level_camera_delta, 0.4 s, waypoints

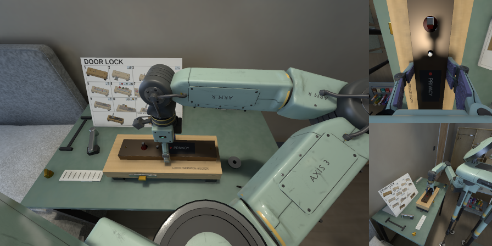R -55 424 267, 0 100 0, 2 0 100, 65. Base. Head 22 48. Camera 533, 0 74 67, 100 0 0

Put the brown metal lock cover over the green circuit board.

R500500500500500500515 B500500500 E499500
